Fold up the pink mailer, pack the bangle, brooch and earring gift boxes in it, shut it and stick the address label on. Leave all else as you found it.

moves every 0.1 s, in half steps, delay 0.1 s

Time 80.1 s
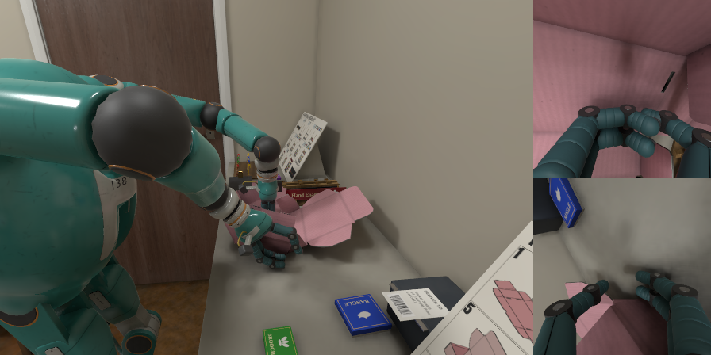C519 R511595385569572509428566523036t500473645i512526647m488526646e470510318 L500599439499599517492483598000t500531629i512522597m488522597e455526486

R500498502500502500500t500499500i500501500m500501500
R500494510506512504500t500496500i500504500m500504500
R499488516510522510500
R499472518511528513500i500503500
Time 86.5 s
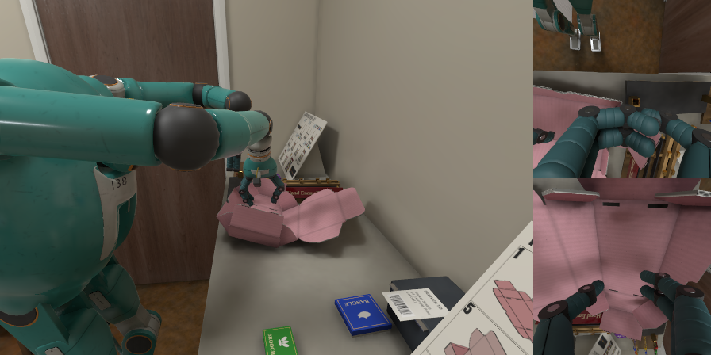C519 R496580431502595530400501504050t500466645i512533647m488533647e473516343 L472570461485598516494483598000t500531629i512522597m488522597e441510514

R493532480480506501500
R491540476476508501500
R489544475474508503500
R489546477476506503500
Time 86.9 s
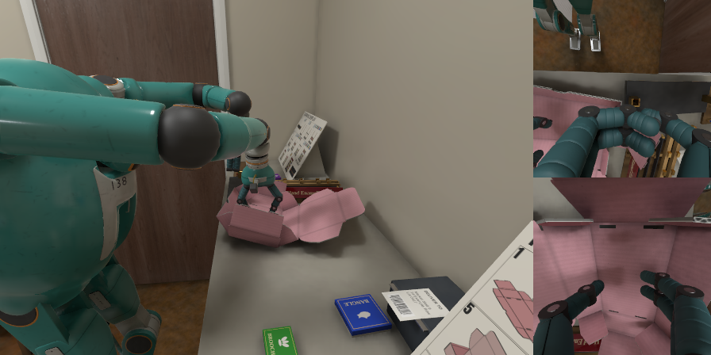C519 R494588426502599515400500508050t500466645i512533647m488533647e472517346 L472570461485598516494483598000t500531629i512522597m488522597e441510514

R493550484482504501500
R496552490490502500500
R500542496496502500500
R500530496 L500500498
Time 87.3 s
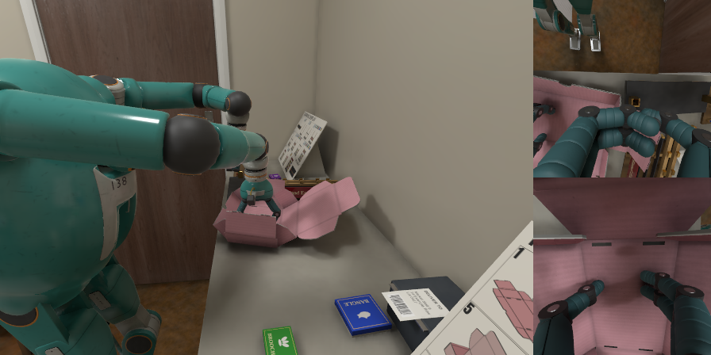C519 R493599423501600503401501511049t500466645i512533647m488533647e471521351 L472570461485598516494483598000t500531629i512522597m488522597e441510514

R503520486500498500500 L498502490
R505518470e505500476 L499508480
R508516450496496500500 L499510470
R511516438496494500500t500499500 L500510462
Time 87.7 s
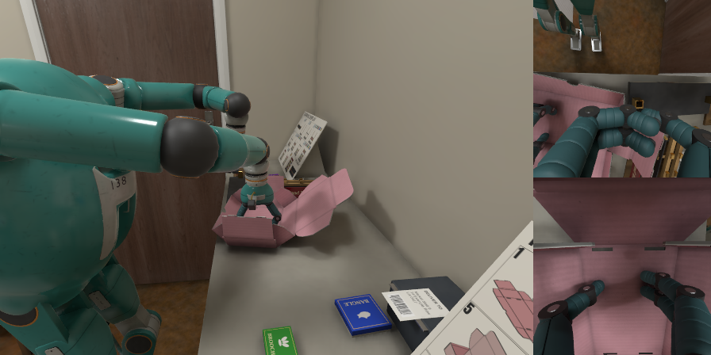C519 R493599420500600505400500510049t500467645i512533646m488533646e471522349 L471571458485598516494483598000t500531629i512522597m488522597e442511513

R517514435498490498500 L500508456
R521514437498490498500 L498508456
R523512439496488500500t500498501m500501502 L498510458
R525510441496486500500 L498510458
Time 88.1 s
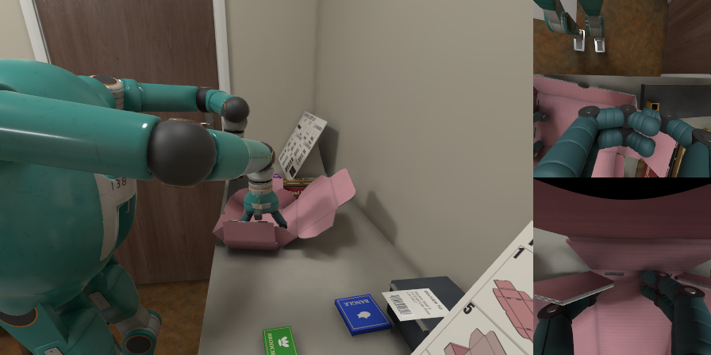C519 R497600408500600505400500503049t500467645i512533646m488533646e472521339 L471573449485597516494483598000t500531629i512522597m488522597e447513507

R527510443498486500500 L498510458e520504469
R527510445498486500500 L498510460
R522510455498490498500 L500508468
R516510467498492498500t500499500 L501506478
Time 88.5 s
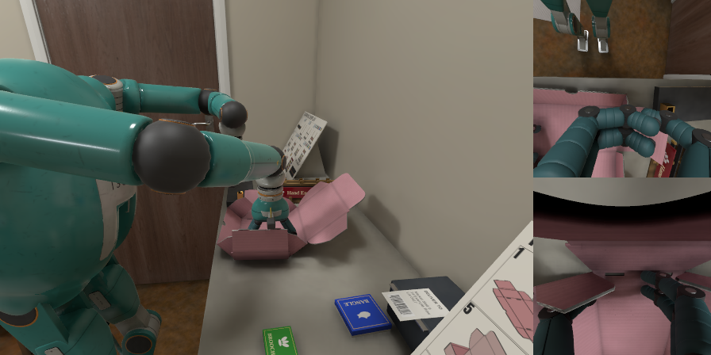C519 R502600397499600504400500493051t500466646i512533646m488534647e472520331 L470576440485597516494483598000t500531629i512522597m488522597e451515500

R509510478m500499500 L501504488
hold
Ri500500501
hold
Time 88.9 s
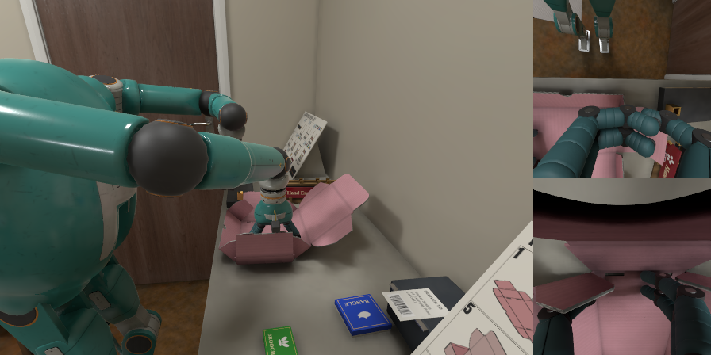C519 R503600395499600504400500491051t500465646i512533646m488533647e471520329 L470576438485597516494483598000t500531629i512522597m488522597e452516498

R502510492
R503510484t500501500
R505508472500498498500m500499500
R508508460500496498500
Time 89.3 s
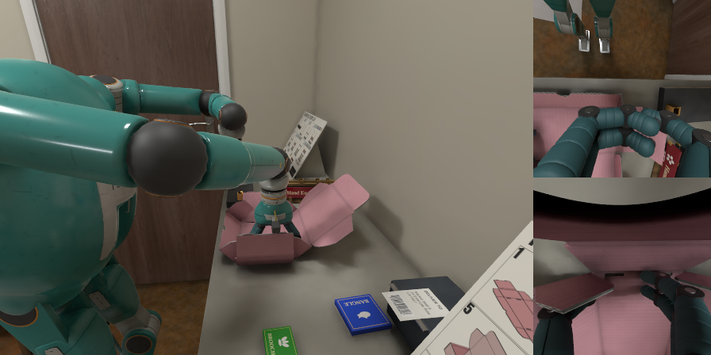C519 R503600393499600503400500491051t500465646i512533646m488533647e471520328 L470576438485598516494483598000t500531629i512522597m488522597e452516498

R508508454500494498500
R508508460e495492472
R505504472
R502490490i500502501
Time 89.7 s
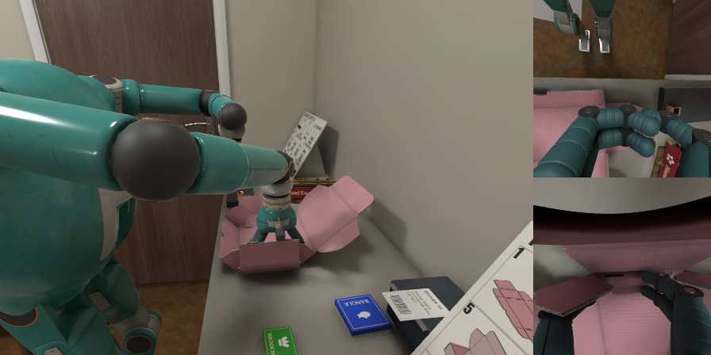C519 R505600386500600504401500488050t500466646i512532646m488533647e470519322 L470576438485598516494483598000t500531629i512522597m488522597e452516498

R497474512504498500500
R492470544514502501500i500501500
R485480569522504501500
R482492581526504501500
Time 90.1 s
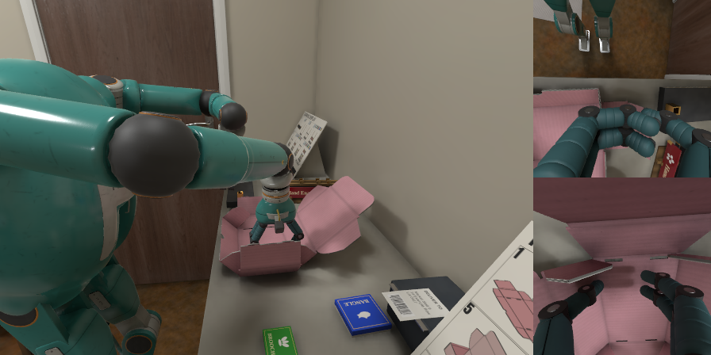C519 R504595391499599510401501489050t500466646i512534647m488533647e470517321 L470576438485598516494483598000t500531629i512522597m488522597e452516498

R484500583526506503500i500499500
R485520571524506503500
R487536559520504501500 L500500500
R494542534e497528518
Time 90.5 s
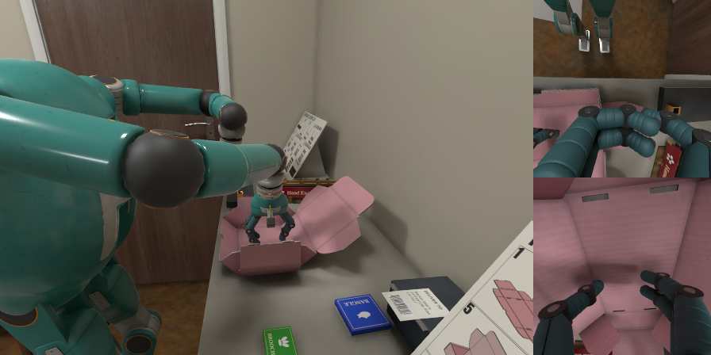C519 R500597408498596528400500493050t500466646i512533647m488533647e470523326 L470576438485598516494483598000t500531629i512522597m488522597e452516498

R497538514e497518514
R498536504i500501501
hold
hold
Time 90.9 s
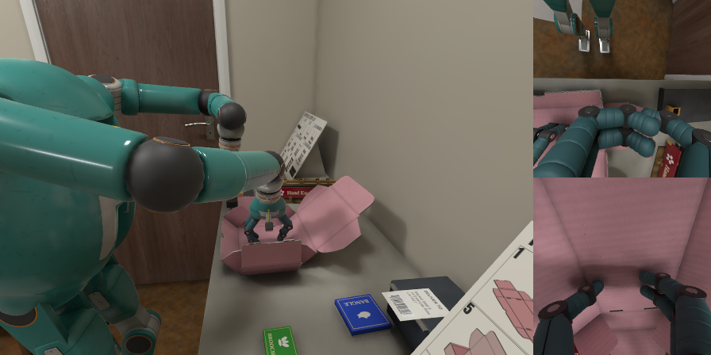C519 R500600412498595530400500493049t500466646i512531644m488533647e470526329 L470576438485598516494483598000t500531629i512522597m488522597e452516498

Ri500504504
Ri500504505 L500502498
L489524485500496498500
Ri500505506 L477548473500492496500
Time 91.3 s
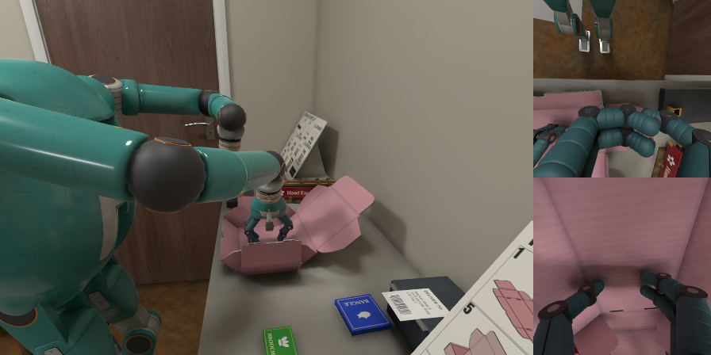C519 R500600412497595530400499493049t500466646i512531644m488533647e470526329 L469577437485598516493483598000t500531629i512522597m488522597e452516498

L485564477
Ri500506506 L500568490500498498500
R500532498i500507506 L520550501
L536526504500500498500
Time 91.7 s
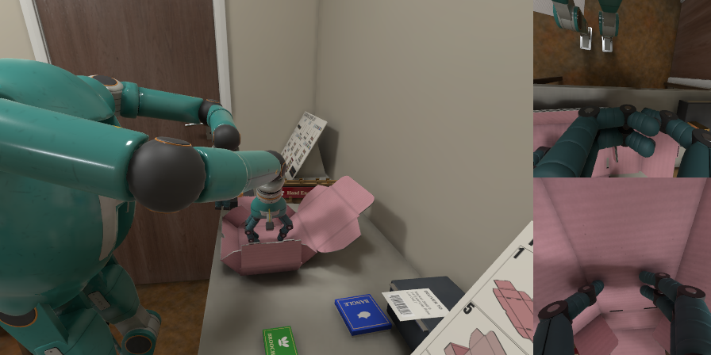C519 R500600412497595530400499493049t500466646i512531644m488533647e470526329 L466591433485598516490482598000t500531629i512522597m488522597e452524495

Ri500508507 L542510506500500496500
Ri500509506 L538504508500500494500m500499502
L526504505m500498505
Ri500510505 Lm500497508
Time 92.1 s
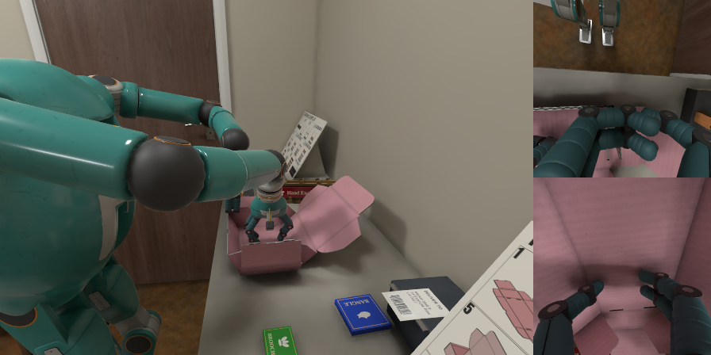C519 R500599412496595530400498493049t500466646i512530646m488533647e470526330 L474593434489598516489483598000t500531629i512522597m488523595e453525493

Ri500511505 L506504502m500496510
Lm500494511
Ri500512505 Lm500494511
Ri500512505 Lm500494510
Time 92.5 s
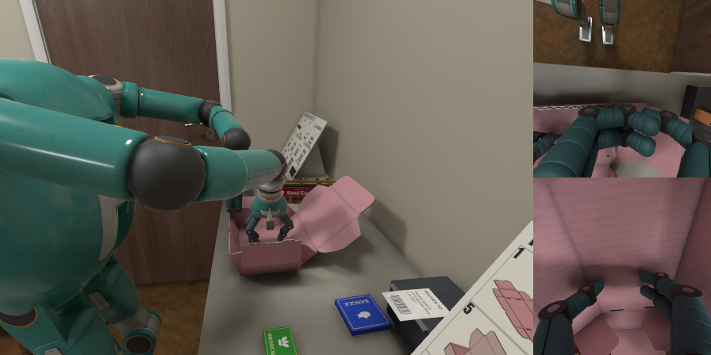C519 R500599412496595530400498493049t500466646i512531646m488533647e470525330 L475592434490598516489483598000t500531629i512522597m488522598e453525493

Ri500513505 Lm500495508
Lm500497504
Ri500514504 Lm500498501
Lm500500498
